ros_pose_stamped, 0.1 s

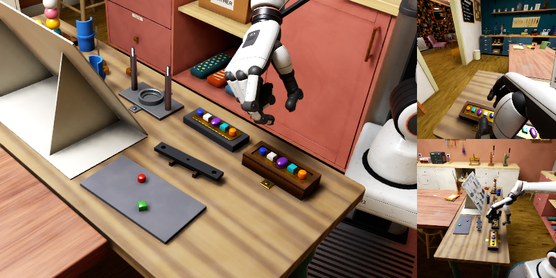R 342 -252 904, 17 54 -82, 95 -30 1, 30, tips 23 31 157, 23 102 158, 9 62 104, -14 58 90, -30 56 82. Camera 1126 -75 1448, -73 -31 -61, -43 90 6
pose: {position: {x: 0.3419, y: -0.2519, z: 0.9037}, orientation: {x: -0.769, y: -0.566, z: -0.241, w: 0.174}}
gripper: {position: 0.0298}
thumb: {thumb_x: 0.0228, thumb_y: 0.0310, thumb_z: 0.1566}
index: {index_x: 0.0229, index_y: 0.1022, index_z: 0.1582}
middle: {middle_x: 0.0091, middle_y: 0.0618, middle_z: 0.1043}
ring: {ring_x: -0.0139, ring_y: 0.0579, ring_z: 0.0899}
little: {little_x: -0.0305, little_y: 0.0561, little_z: 0.0815}

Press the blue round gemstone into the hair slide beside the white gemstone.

pose: {position: {x: 0.3334, y: -0.2421, z: 0.9242}, orientation: {x: -0.751, y: -0.557, z: -0.287, w: 0.211}}
thumb: {thumb_x: 0.0227, thumb_y: 0.0312, thumb_z: 0.1569}
index: {index_x: 0.0228, index_y: 0.1024, index_z: 0.1583}
middle: {middle_x: 0.0091, middle_y: 0.0620, middle_z: 0.1057}
ring: {ring_x: -0.0139, ring_y: 0.0578, ring_z: 0.0929}
little: {little_x: -0.0304, little_y: 0.0562, little_z: 0.0838}
